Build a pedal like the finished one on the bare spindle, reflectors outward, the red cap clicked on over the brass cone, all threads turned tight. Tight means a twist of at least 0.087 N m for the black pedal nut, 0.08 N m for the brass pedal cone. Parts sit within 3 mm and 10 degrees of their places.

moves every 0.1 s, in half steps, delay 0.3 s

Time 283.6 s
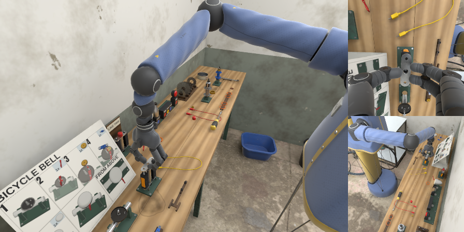C533 R476655397501600499590498457015t500480659i515518660m485518660e537526477

R500508498
R500506498m500489495
R502506496
R502508496
R502508498
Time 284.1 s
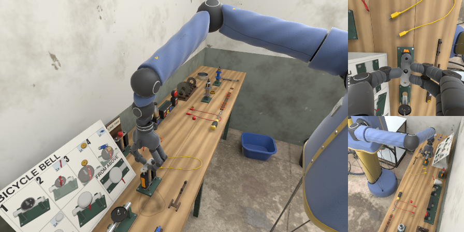C533 R476656398501600499590498457015t500480659i515518660m485518660e537527477

R502508498
R502508496
R502508496
R500508498
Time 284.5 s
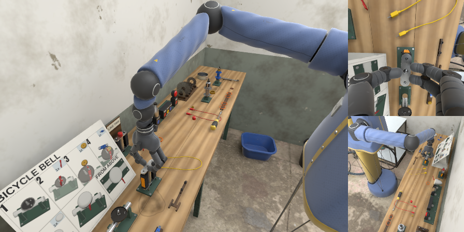C533 R476659398501600499590498457015t500480659i515518660m485518660e537528477

R500506498
R502502498e498500496
R502498498e500506502
Re500512504
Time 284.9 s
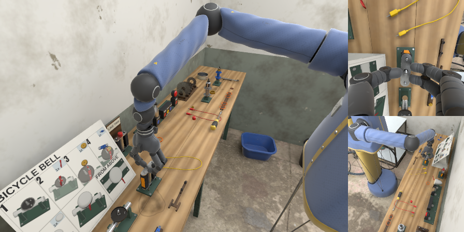C533 R476661398501600499590498457015t500480659i515518660m485518660e536530476

hold
hold
hold
hold
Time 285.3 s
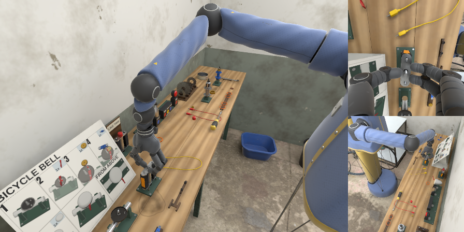C533 R476661398501600499590498457015t500480659i515518660m485518660e536530477

Rt500507496i500494498m500494498
Rt500500501i500499500m500499500
Rt500498500i500502500m500502500
R500498498t500497500i500503500m500503500
Rt500495500i500505500m500505500
hold
Rt500498500
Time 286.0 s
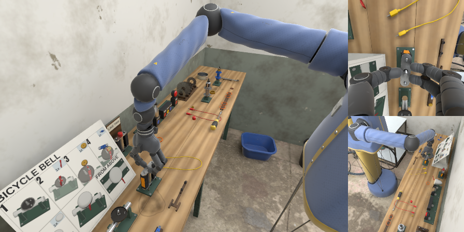C533 R476661398501600499590498457016t500480659i515518661m485518661e536530477

Rt500500499
Rm500500499
hold
hold
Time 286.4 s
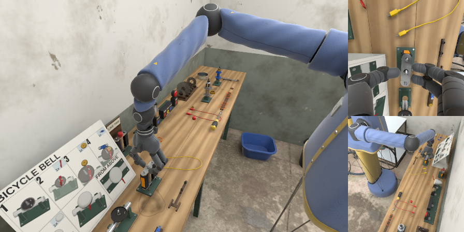C533 R476661398501600499590498457025t500475659i515522661m485522661e536530477

hold
R502472496
R504446498500504500500t500504500i500495499m500496500
R516442501500518500500t500505500m500495500
R530454502500536500500
R540472504502554500500t500501499m500499499e515492521
R549490507502566498500t500505497i500495498m500496498e517476517
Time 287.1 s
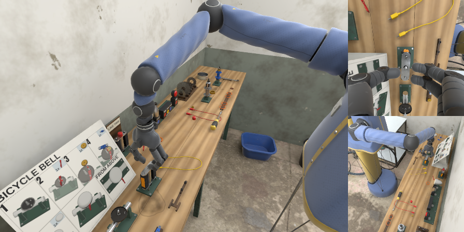C533 R477654398501600499589499454021t500477658i515521660m485521660e538527478

R552498505500570498500t500500499i500499500m500499500e517484519
R555498507500572498500t500504498i500496498m500495499e520510533
R555498507500570498500t500499502i500500501m500500501e520522537
R553500507502570498500i500501501m500501501e518500525
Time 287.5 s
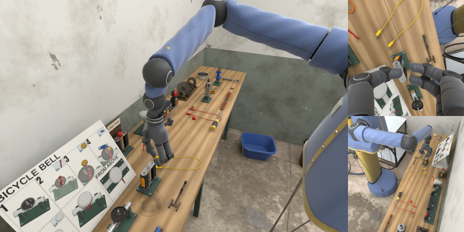C533 R484649399500600499566499425014t500481657i515517660m485518659e542523483

R550502505502572500500e515482515
R546504503502570500500i500502501m500502501e513498517
R540510504500570498500e514522525
R534520504500566498500e509532523
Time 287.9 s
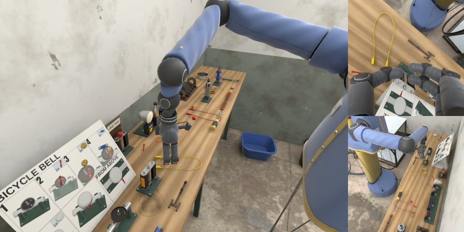C533 R496649401500600499517499401011t500482658i515516659m485515659e546523489

R530546504500540498500e503544518
R526570502500514500500e497556510
R516574501e494556506
R506560498
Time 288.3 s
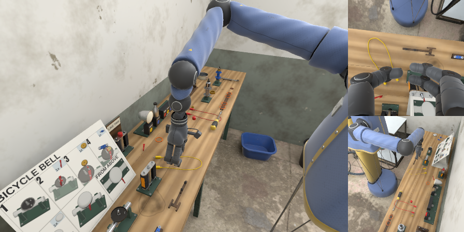C533 R505652403500600500465500406013t500482658i515517660m485517660e549525493

R502546496
R502530496
R502514498
hold
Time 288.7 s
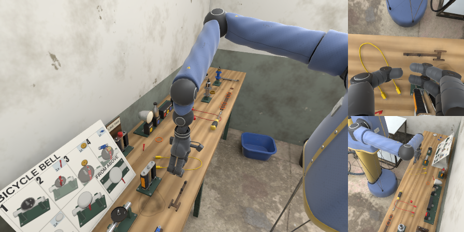C533 R509669403500600500459500409013t500482658i515517660m485517660e547536494

hold
hold
hold
hold
hold
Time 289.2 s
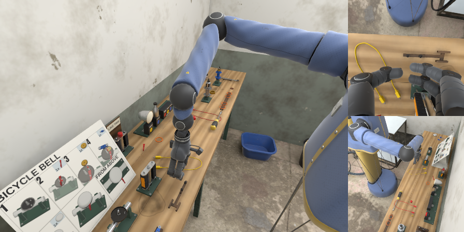C533 R509672403500600500459500409013t500482658i515517660m485517660e547540494

R507516492
R515534489
R517540487
R517538489e494530492
R511530491e496520496
R506522496500500500500
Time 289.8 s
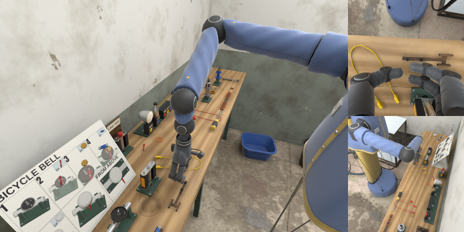C533 R511675402500600500459500409013t500482658i515517660m485517660e546543493

R502512498
hold
hold
hold
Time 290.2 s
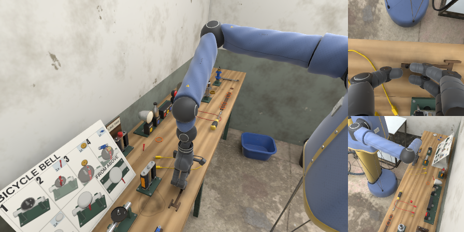C533 R513683401500600500459500409013t500482658i515517660m485517660e545548492

R502500498
R502504498
R500508498
R500508498
R500498498
hold
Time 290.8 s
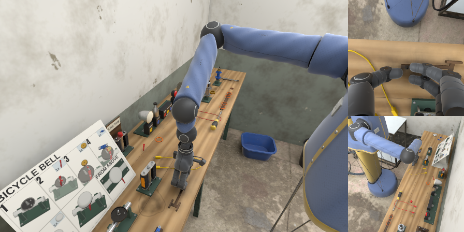C533 R513684401500600500459500409013t500482658i515517660m485517660e545549492

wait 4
Rt500501500i500499500m500499500
Rt500505500i500495500m500495500
hold
R502496498t500505500i500495500m500495500
Rt500504500i500495500m500495500
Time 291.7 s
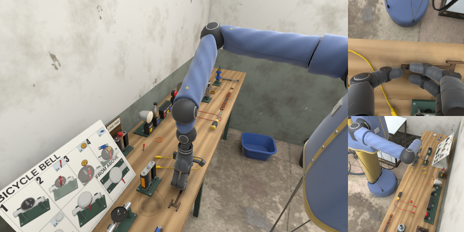C533 R513685401500600500459500409013t500482658i515517660m485517660e545549492

Rt500503500i500495500m500495500
Rt500499500i500499500m500498500
Rt500501498i500498498m500500499
hold
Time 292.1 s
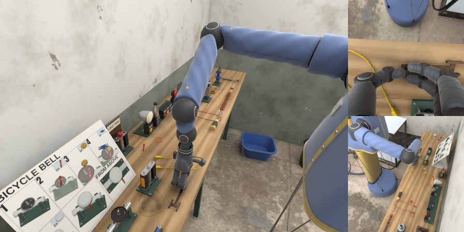C533 R513684401500600500459500409003t500487659i515512660m485511660e545549492

Rt500503498i500497498m500499499
Rt500503499i500497499
hold
hold
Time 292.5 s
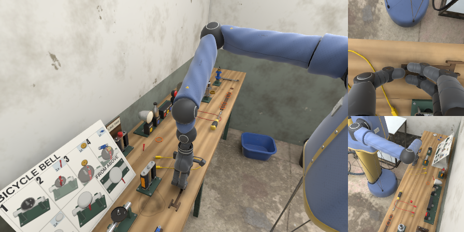C533 R513684401500600500459500409002t500486658i515512660m485509659e545549492

hold
hold
hold
R500472496
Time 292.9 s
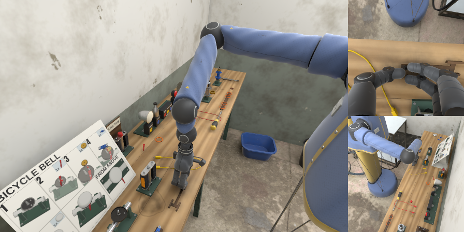C533 R513684401500600500459500409001t500487659i515512660m485508659e545549492

R500440496
R500408496e510436507
R496390494500498500500e512422503
R479396491502486498500e506426494
R463412484502472498500e497438480
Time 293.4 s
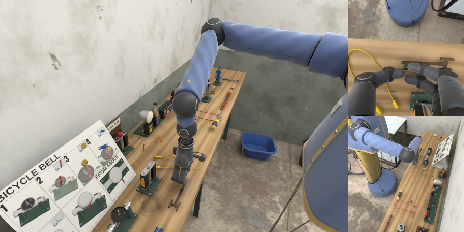C533 R513676401500600500459500409001t500487659i515512661m485508659e545545493

R455440481500452500500e493452476
R453464483500434500500e491464477
R451480483500426500500e484472467
R447486479500426500500e480478461
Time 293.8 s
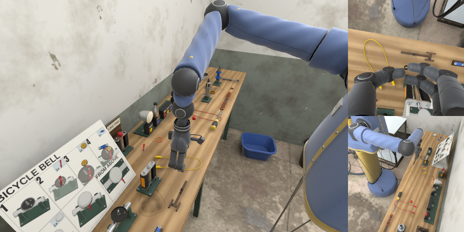C533 R507655399500600500474500403001t500487659i515512661m485508659e546528491

R442486478500426500500e480478461
R440490478500426502500e477478453
R439492478500426502500
R440490478500426502500
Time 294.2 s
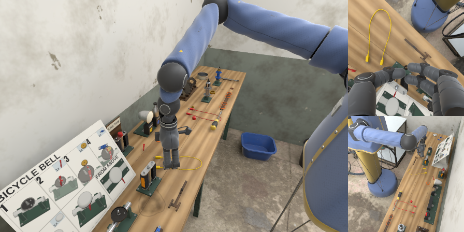C533 R495651395501600500530500405001t500487659i515512661m485508659e543521483

R447490479500434502500
R453492481500442502500e483482457
R459492485500450502500e488482463
R467492488500460502500
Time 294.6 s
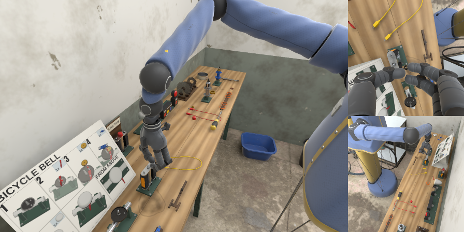C533 R481649391501600500576499436001t500487659i515512661m485508659e538515473

R479494491500472500500
R486496493500482502500
R494498494
R500498496500498500500
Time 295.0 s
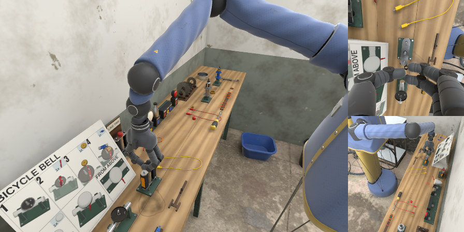C533 R473648389501600500594499466001t500487659i515512661m485508659e535511464

hold
hold
hold
hold
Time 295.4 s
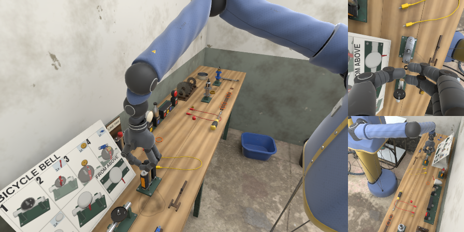C533 R471648388500600500596500472001t500487659i515512661m485508659e534511462

hold
R502512500
R502526502
R502530502
R502526500
R502520498
R502514498
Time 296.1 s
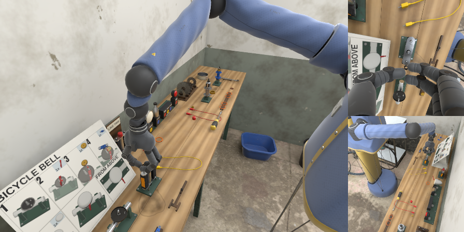C533 R472651388501600500596499472001t500487659i515512661m485508659e534513463

R502508498
hold
hold
hold
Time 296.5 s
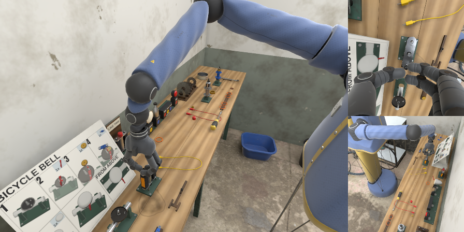C533 R472656389501600500596499472001t500487659i515512661m485508659e533516463

R502500496
R502504496
R500508498t500502499i500496497
R500508498
R502508498
R502508498
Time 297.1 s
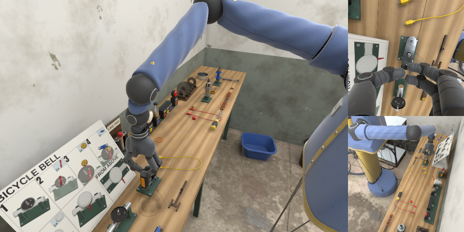C533 R472657389500600500596500472001t500487659i515512661m485508659e532517463

Ri500498500
R500500496
hold
hold
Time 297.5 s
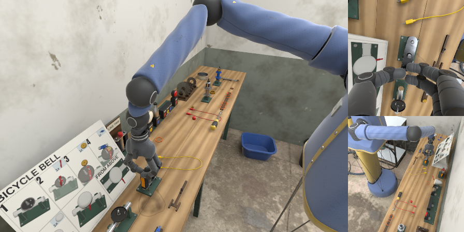C533 R472659389501600500596499472000t500488658i515510658m485508659e532519463

R502498498i500499500m500499500
hold
hold
hold
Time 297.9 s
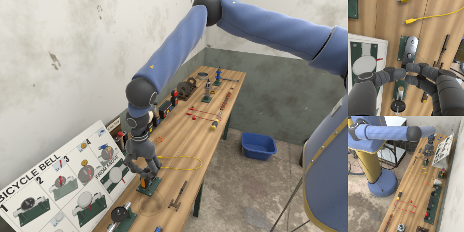C533 R472660389500600500596500472000t500489658i515509659m485508659e532519463

Rt500499500i500501500m500502500
Rt500496501i500505501m500506501
Rt500493501i500508501m500509501
Rt500493501i500508501m500508501
hold
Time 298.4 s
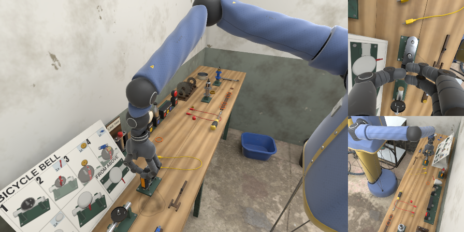C533 R472660389500600500596500472000t500489658i515509659m485507659e532519463

hold
hold
hold
hold
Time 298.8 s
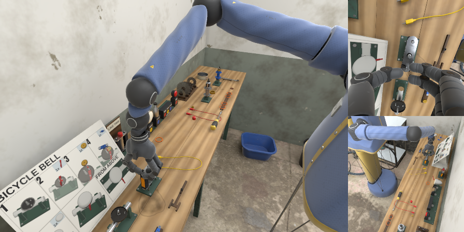C533 R472660389500600500596500472011t500482659i515516660m485516660e532519463

R502488498
R502480498
R500482498500504500500
R498490500500510500500
R496494502500518500500
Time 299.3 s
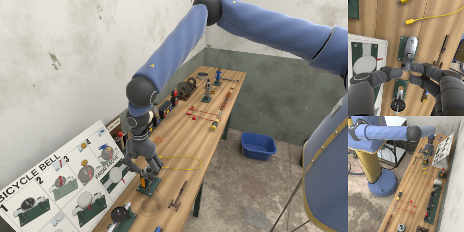C533 R472658389500600500596500472014t500481659i515518660m485517660e532518463

R496496504500526500500
R496498504500526500500
R496498504500522500500
R498496502502516500500
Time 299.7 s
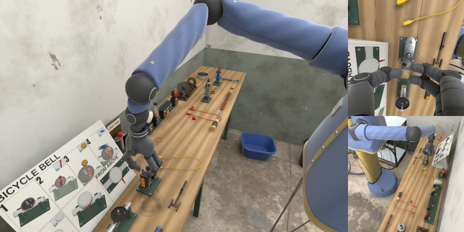C533 R471657389500600500593500464014t500481659i515518660m485517660e533518464

R500496500502512500500
hold
R500498496
hold
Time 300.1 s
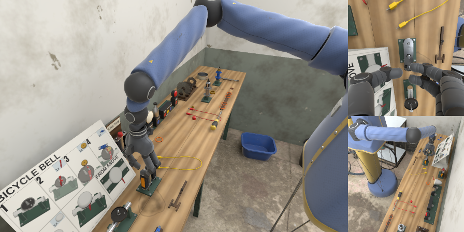C533 R470656391500600500586500449014t500481659i515518660m485517660e533520466

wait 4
R500500498
R500504498
R502506498
R502506498
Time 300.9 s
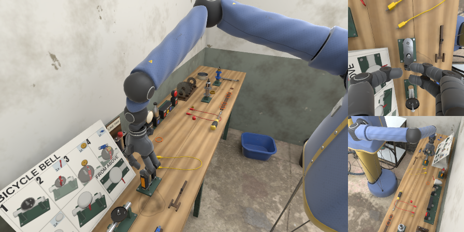C533 R470656391500600500585500447014t500481659i515518660m485517660e533520466

R502508498
R502508498
R500504498
hold
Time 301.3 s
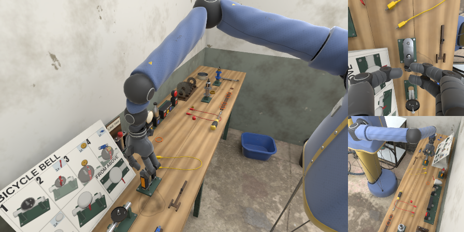C533 R470658391500600500585500447014t500481659i515518660m485517660e533522466

hold
hold
hold
hold
